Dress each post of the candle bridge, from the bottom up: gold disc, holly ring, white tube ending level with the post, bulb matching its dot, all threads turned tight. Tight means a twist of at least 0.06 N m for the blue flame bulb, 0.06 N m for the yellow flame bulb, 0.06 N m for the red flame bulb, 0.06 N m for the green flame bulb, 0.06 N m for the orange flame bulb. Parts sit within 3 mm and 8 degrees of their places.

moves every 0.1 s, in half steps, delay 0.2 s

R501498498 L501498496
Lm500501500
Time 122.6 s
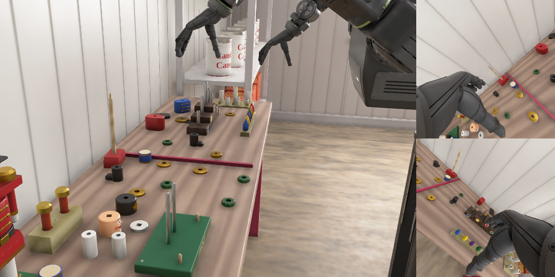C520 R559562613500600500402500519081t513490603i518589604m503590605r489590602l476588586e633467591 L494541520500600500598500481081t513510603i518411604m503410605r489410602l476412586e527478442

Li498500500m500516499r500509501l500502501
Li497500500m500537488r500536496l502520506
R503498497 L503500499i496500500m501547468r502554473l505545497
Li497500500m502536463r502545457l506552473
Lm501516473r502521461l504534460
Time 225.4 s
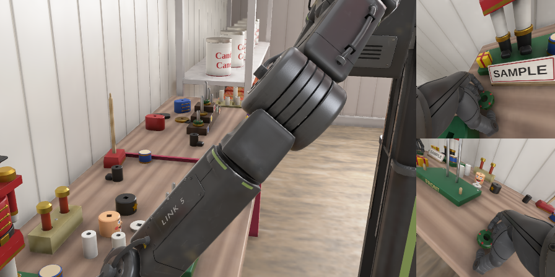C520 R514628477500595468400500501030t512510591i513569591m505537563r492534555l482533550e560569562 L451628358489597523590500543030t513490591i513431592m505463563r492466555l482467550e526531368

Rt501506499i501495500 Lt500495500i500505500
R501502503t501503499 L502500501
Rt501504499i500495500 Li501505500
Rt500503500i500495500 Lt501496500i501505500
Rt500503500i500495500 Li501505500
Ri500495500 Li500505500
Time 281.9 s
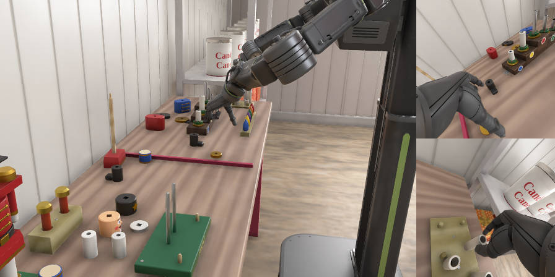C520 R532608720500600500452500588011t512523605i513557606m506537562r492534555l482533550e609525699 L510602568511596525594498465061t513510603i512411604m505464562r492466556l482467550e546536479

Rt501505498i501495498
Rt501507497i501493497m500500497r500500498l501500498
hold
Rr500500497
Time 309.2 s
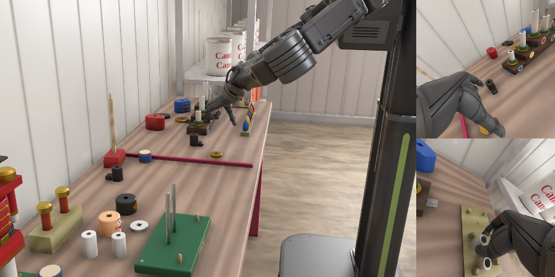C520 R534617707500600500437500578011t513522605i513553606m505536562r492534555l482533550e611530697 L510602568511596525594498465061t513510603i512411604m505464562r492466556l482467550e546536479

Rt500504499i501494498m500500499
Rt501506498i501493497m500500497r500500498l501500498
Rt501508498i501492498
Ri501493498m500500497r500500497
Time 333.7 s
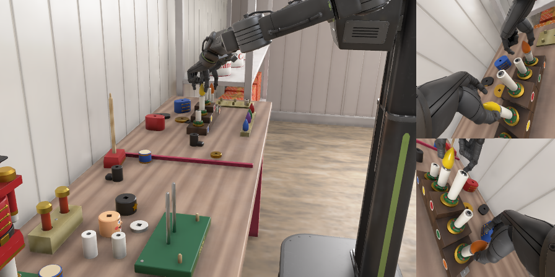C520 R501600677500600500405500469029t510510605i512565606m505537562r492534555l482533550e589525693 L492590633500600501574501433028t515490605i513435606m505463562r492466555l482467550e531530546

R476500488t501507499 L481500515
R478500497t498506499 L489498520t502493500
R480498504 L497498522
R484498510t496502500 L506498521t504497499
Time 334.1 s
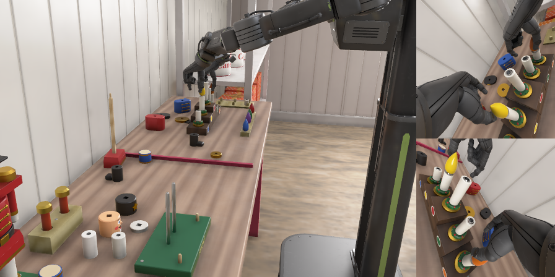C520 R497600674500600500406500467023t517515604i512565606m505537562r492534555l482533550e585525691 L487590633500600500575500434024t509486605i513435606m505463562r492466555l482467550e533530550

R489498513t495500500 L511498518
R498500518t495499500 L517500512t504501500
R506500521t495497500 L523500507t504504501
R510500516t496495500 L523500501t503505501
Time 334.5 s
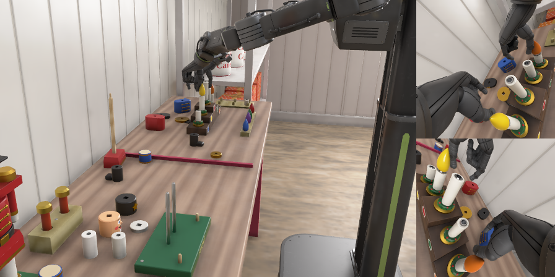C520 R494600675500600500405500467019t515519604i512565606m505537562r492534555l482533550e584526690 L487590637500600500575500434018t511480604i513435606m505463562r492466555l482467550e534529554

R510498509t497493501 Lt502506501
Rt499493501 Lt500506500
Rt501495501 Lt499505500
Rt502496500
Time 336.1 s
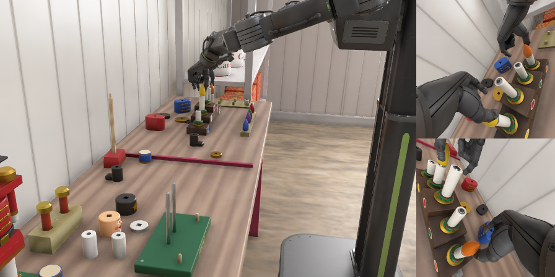C520 R498600680500600500406500467027t511512605i512565606m505537562r492534555l482533550e587525691 L493590637500600500576500435025t514487605i513435606m505463562r492466555l482467550e533531550

R516498488t506502500 L500500479
R513500485t504504500 L496500480t495499499
R509500484t503505500 L495498484t497497500
R507500483t501506500 L494498487t499496500
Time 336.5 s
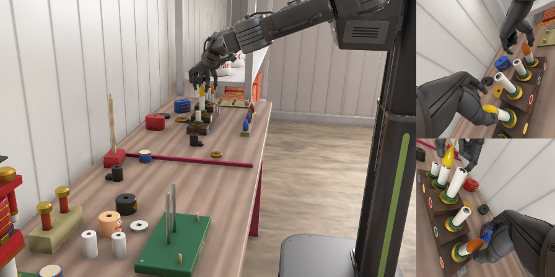C520 R500600679500600500406500467029t516509605i512565606m505537562r492534555l482533550e589525692 L493591634500600500576500435029t509491604i513435606m505463562r492466555l482467550e532531547

R503498484t500507500 L491498489t501495500
R501498484t499507499 L489498490t502496500
R497498484 L487498494t503495500
R493498483t498506499 L486500498t503496500
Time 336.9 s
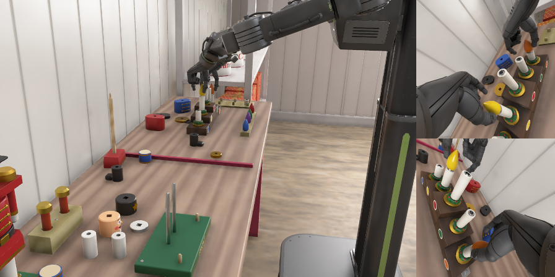C520 R501601677500600500406500467027t516511605i512565606m505537562r492534555l482533550e589525693 L492591632500600500576500434027t508488604i513435606m505463562r492466555l482467550e532531546

R490498484t497506499 L487500502t503496500
R489498488t496505500 L488500505t504496500
R488498492t495504500 L490498505t504495500
R487498494 L491498508t505495500
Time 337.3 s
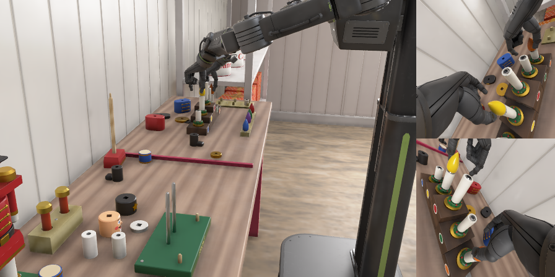C520 R500601674500600500405500467023t516515604i512565606m505537562r492534555l482533550e588525692 L489591632500600500575500434026t509487604i513435606m505463562r492466555l482467550e532531547

R487498496t494501500 L492498510
R486498498 L494498513t505497500
R487498500t493499500 L496498513t505499500
R489498503t494497500 L499498515t505500500
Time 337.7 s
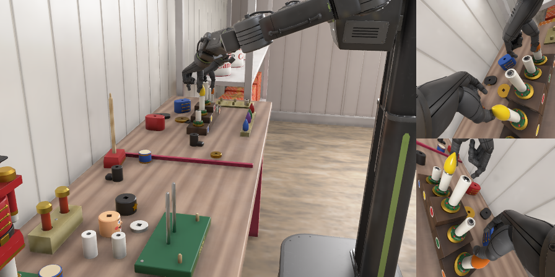C520 R497601673500600500405500467020t514518604i512565606m505537562r492534555l482533550e586526691 L487591634500600500575500434022t511483604i513435606m505463562r492466555l482467550e533530550

R490498505t496496500 L504498514t504501500
R491498510t497495500 L506500513t504502500
R494500511 L511500512t504503501
R498500512t498495500 L513500511t503505501
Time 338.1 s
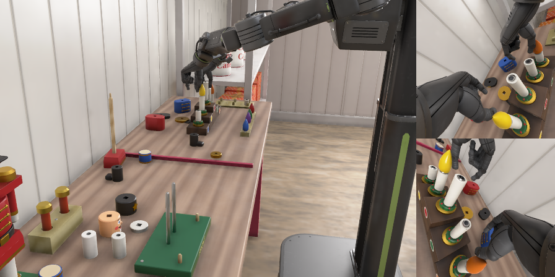C520 R495601674500600500405500467021t511517604i512565606m505537562r492534555l482533550e584526690 L486591636500600500575500434020t513481604i513435606m505463562r492466555l482467550e534530553

R502500513t499495500 L517500507
R505498512t500494500 L518498504t501506500
R507498511 L519498500t500506500
R511498510t501495500 L518498497t499505500
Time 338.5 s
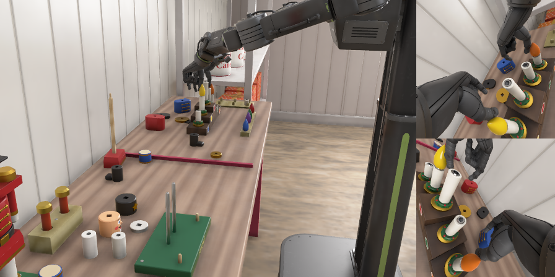C520 R494601677500600500405500467023t510515604i512565606m505537562r492534555l482533550e584527689 L488591638500600500575500434022t516484605i513435606m505463562r492466555l482467550e535530555

R514498509t502496500 L517498493t498504500e496496494
R515498507t503497500 L516500490t497503500
R515498505 L514498488t497502500
R516498503t503499500 L514498488t496502500
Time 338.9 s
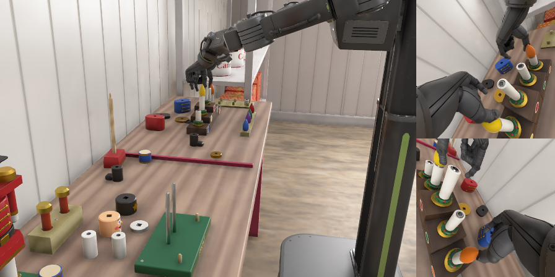C520 R496601679500600500406500467026t510512604i512565606m505537562r492534555l482533550e585527690 L491591638500600500575500434026t516487605i513435606m505463562r492466555l482467550e534530553

R517498499t504499500 L513498485t496501500
R518498497t504500500 L512498483t496501500
R517498493t504500500 L508500482t496500500
R516498490t505500500 L504498480
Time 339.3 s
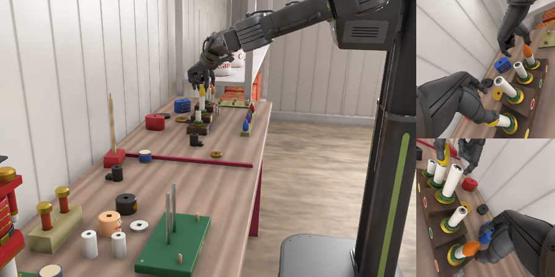C520 R498601680500600500406500467026t511512604i512565606m505537562r492534555l482533550e587526691 L493591637500600500576500434027t514488605i513435606m505463562r492466555l482467550e533530550

R514498488 L502498482t496499499
R513498485e501490504 L498498480t496498499
R512498483t506501501e499490504 L495498484
R506496481t506503501e497494501 L492498485t497496500
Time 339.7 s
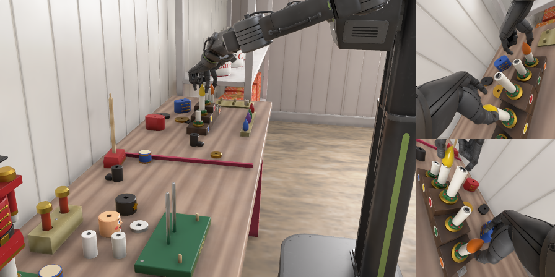C520 R500601679500600500406500467028t511510604i512565606m505537562r492534555l482533550e589525692 L493591634500600500576500434028t512489604i513435606m505463562r492466555l482467550e532531547

R504498482 L489498488
R499498483t502505500 L488498492t499495500
R497498484t500505500 L487500496
R494498486t498505500 L486498498t501494500
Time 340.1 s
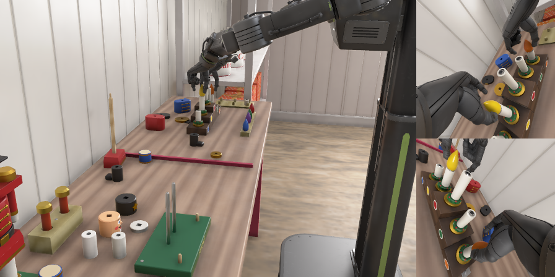C520 R501601676500600500406500467027t517512605i512565606m505537562r492534555l482533550e589524693 L491591632500600500576500434028t510489604i513435606m505463562r492466555l482467550e532531546

R492498487 L487498502t502494500
R489498488t497504499 L488498505t503494500
R489498490t496503499 L489498507t504494500
R485498493 L491498510
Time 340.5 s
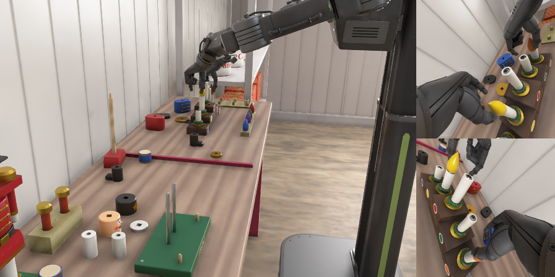C520 R500601674500600500405500467024t517514605i512565606m505537562r492534555l482533550e588525692 L489591632500600500575500434026t509488605i513435606m505463562r492466555l482467550e532530547

R487498496t495502499 L492498510t504497500
R488498498t494500500 L494498511
R487498500 L498500512t505500500
R489498503t494499500 L500500513
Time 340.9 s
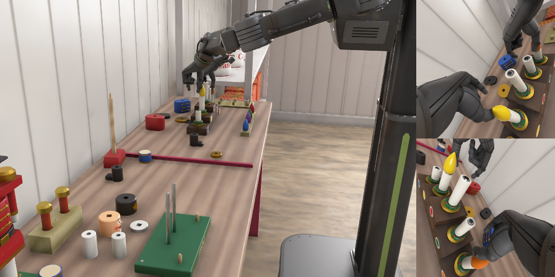C520 R497601673500600500405500467022t515516604i512565606m505537562r492534555l482533550e586525691 L487591634500600500575500434021t511482604i513435606m505463562r492466555l482467550e533530549

R489498507t494498500 L504500514t504502500
R492500510t496497500 L508498515t504503500
R494500511t497496500 L510498514t504504500
R498500512 L513498511t504506500
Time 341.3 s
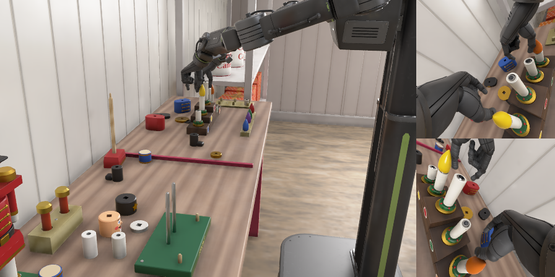C520 R494601674500600500405500467021t511517604i512565606m505537562r492534555l482533550e584526690 L486591636500600500575500434020t513481604i513435606m505463562r492466555l482467550e534530553

R502498513t498495500 L517500506t503506500
R506498513t499494500 L518500504t502507500
R509498511t501495500 L520500498t500507500
R510498509t502496500 L518498495
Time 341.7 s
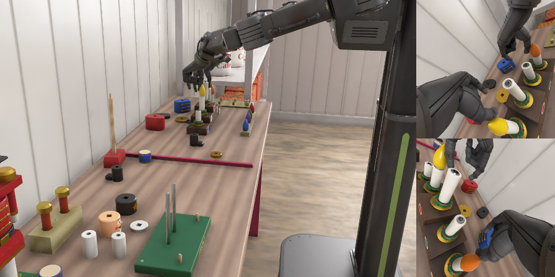C520 R494601677500600500405500467023t509515604i512565606m505537562r492534555l482533550e583526689 L488591639500600500575500434023t516484604i513435606m505463562r492466555l482467550e535530555

R512498508t503496501 L517498493t497504501
R513498504t503497501 L516500490
R516496503t503498501 L514500488t496503501
R516498501t504499500 L515500486t495503500
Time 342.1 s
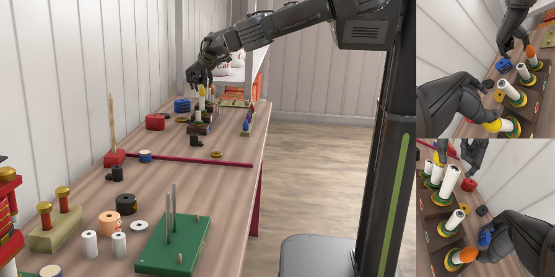C520 R495601679500600500406500467026t510512604i512565606m505537562r492534555l482533550e584526690 L490591639500600500575500434026t516487604i513435606m505463562r492466555l482467550e534530554

R517498499 L513498485
R516498497t504498500 L509496484t495501500
R514498496t504497500 L507498485
Rt505499500 Lt495499500
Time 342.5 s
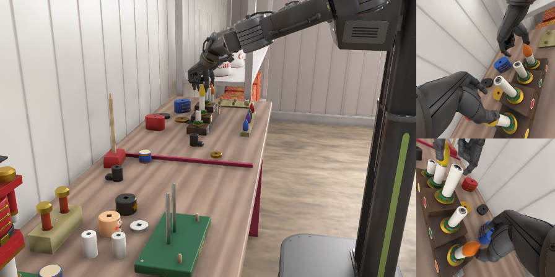C520 R497601680500600500406500467024t511514604i512565606m505537562r492534555l482533550e586526691 L492591637500600500576500434027t515489605i513435606m505463562r492466555l482467550e534531551

Rt505500500 Lt494500499
Rt505501500 Lt494500499
Lt494500499
Rt505501500
Rt505502500 Lt493500500
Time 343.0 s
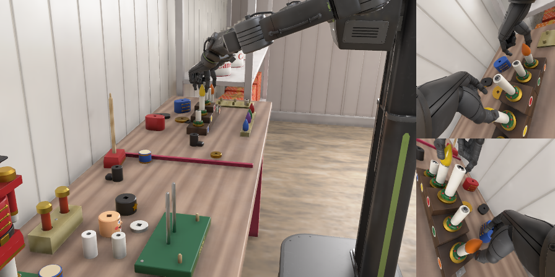C520 R499601680500600500406500467026t512512604i512565606m505537562r492534555l482533550e587526692 L493591636500600500576500434025t514487604i513435606m505463562r492466555l482467550e533531549

R504494506 L511494497e497492503
R509490518 L523490499t493499500
R523486507t505502501 L521488481
R536484486t502501501 L507486460t497499499
R533488475t497501500 L497488457t503500500
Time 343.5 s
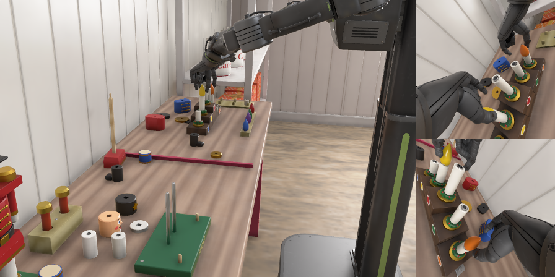C520 R500600682500600500406500467025t516513604i512565606m505537562r492534555l482533550e589525692 L495590636500600500576500435025t508486604i513435606m505463562r492466555l482467550e532530548

R521490480 L495492469t505500500
R510496489
hold
hold
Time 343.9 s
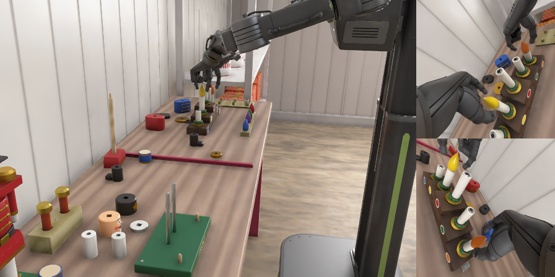C520 R504599679500600500405500467024t513514605i512565606m505537562r492534555l482533550e592524695 L495589630500600500575500434025t512486604i513435606m505463562r492466555l482467550e530530542

hold
hold
hold
hold
L501498496
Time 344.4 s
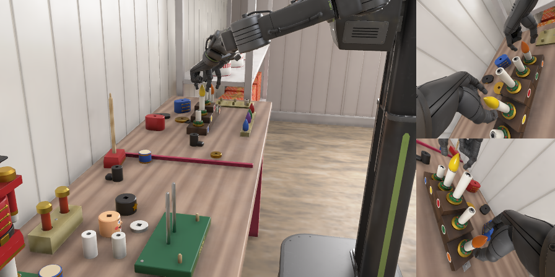C520 R504599679500600500406500467024t513514604i512565606m505537562r492534555l482533550e592524695 L495589631500600500575500434024t512486604i513435606m505463562r492466555l482467550e530530542

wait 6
R503504499500502500500t499505500i500494500 L503504499t500495500i500506500
R503508499 L505512497
R503508497i500494500 Li500507499
R503504497t500504500i500493500 Lt500496500i500507499
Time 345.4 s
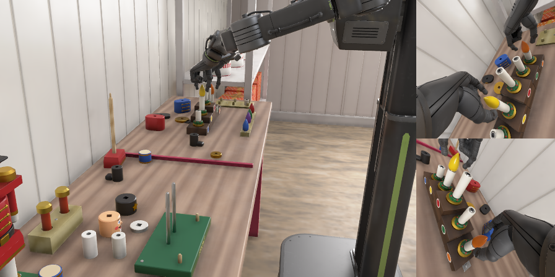C520 R504600679500600500405500468019t513518605i513561606m506537562r492534555l482533550e592524694 L495590630500600500575500434019t512483604i513439606m505463562r492466555l482467550e530530542

Rt500504500i500494500 Lt500496500i500506500
Rt500504500i500493500 Lt500496500
Rt500504500i500497500 Lt500496500i500499500
Rt500504500i500498499 Lt500496500
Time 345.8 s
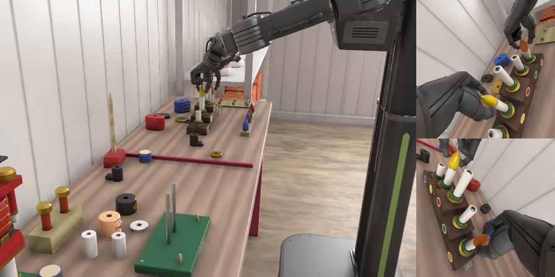C520 R504600679500600500405500468011t512522605i512555606m506537562r492534555l482533550e592524694 L495591630500600500575500434012t512479604i513444606m505463562r492466555l482467550e530531542

Rt500505500 Lt500496500
Rt500503499i501493498 Lt500496500
Rt501508498i502487497m500500498r500500499l500500499 Lt500496500
Rt501513496i503481495m500500497r500500497l501500498 Lt500499500
Rt501514496i503481494 Lt501495498i501506499m500500499l500500499
Rm500500497l501500498 L501498498500502500500t501489496i501511497m500500497r500500498l501500498
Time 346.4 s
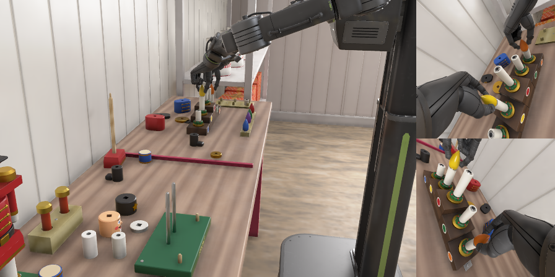C520 R504600679500600500405500468008t512525605i513554606m506537562r492534555l482533550e592524694 L495591630500600500575500434008t512474605i513443605m505463562r492466555l482467550e530531542

R503498497500506500500r500500498l501500498 L501498498500506500500t501485495i502514496
R503498497500510500500t502514495m500500497r500500498e494492500 L503498499500510500500m500500497r500500497l501499498
R503498497500514500500r500500498l500500498 L501498498500514500500m500500497l501500498
R503498497500516500500 L501498498500516500500r500500498
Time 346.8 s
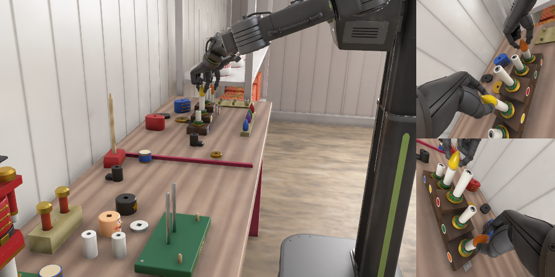C520 R504600679500600500405500470007t512525605i513553606m506537558r492534552l483533547e592524694 L495591630500600500574500433006t513473604i513446605m505463560r492466554l482467548e530531542

R503498497500516500500m500500498r500500498l500500498 L501498498500516500500m500500497r500500498l500500498
R503498499500520500500 L503498499502520501500r500500498l500500498
R503500497501532498500 L503498499500532500500
R505500497501548498500t504514496i503483494m500500498r499501499l500501499 L503498499500548500500m500500498r500500498l500500498
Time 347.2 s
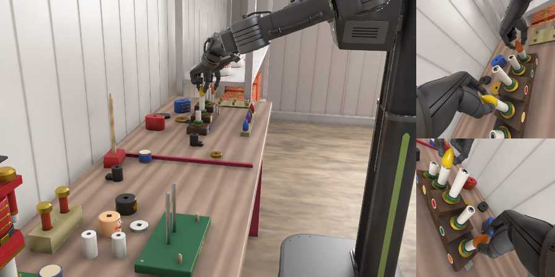C520 R504600679500600500403500477007t511525604i513552606m506537556r492533550l482533545e592523695 L495591630500600500569500428006t513473604i513446605m506463557r492466552l483467546e530530542

R503498497502558501500 L503498499500558500500
R504498499502562501500 L503498499502562501500
R503498499502560501500 L503498499502558501500m500499498r500499498l500499499
R503498499502556501500t507514496m500501499r500501499l500501499 L503498499502554501500
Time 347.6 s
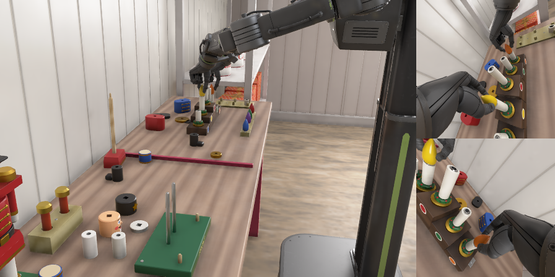C520 R504600679501600500400501503007t510525604i513552606m506537554r492534548l482534544e593524695 L495591630500600499547499412006t513473604i513446605m506463554r492466549l482467544e529529541

R503498499502552501500 L502498501500550500500
R504498499500546500500t510514496 L504498499502546501500
R504498499500532500500 L504498499502532501500
Lt495486495r499499499l500499500
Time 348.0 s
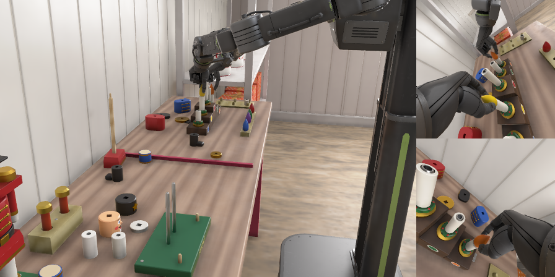C520 R504600679500600500404500530007t508525604i514552606m506538553r491535548l482535543e593527694 L495591630500600500522500403007t516473604i513446605m506462553r492465548l482466543e530530542

R504500501502508501500
Rt504513496r500501499
hold
hold
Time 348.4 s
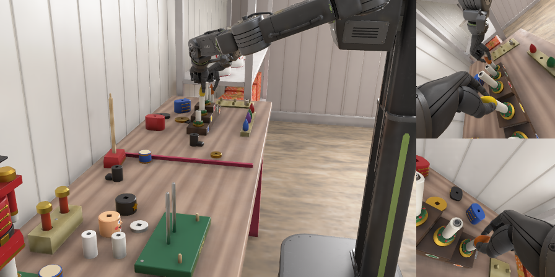C520 R504600678500600500409500542006t514526604i514552606m506538553r492535547l482535543e592528693 L495591631500600501509501400006t515473604i513447605m506462552r491465547l482465543e531531544

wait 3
R504500501500514500500
R504500501500526500500
R504500501500526500500
hold
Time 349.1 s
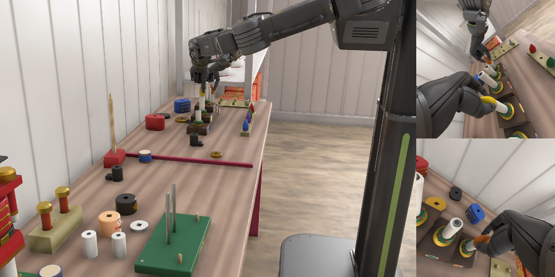C520 R504600678500600500411500545006t514526604i514552606m506538553r492536547l482535543e592529692 L495591631500600501508501400006t515473604i513447605m506462552r491465547l482465543e531531544

Rt501511496
Lt495486495r500499500
hold
hold
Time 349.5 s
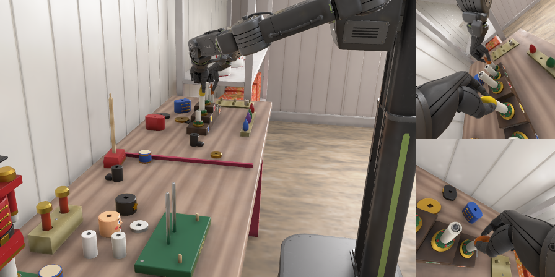C520 R504600678499600499415500553005t516527604i514552606m506538553r492536547l482535543e591530692 L495591631500600501508501400006t515473604i513447605m506462552r491464547l482465543e531531544

R506500502501514498500
R506500502501526498500e483502493
R506500502501526498500
R507500504
hold
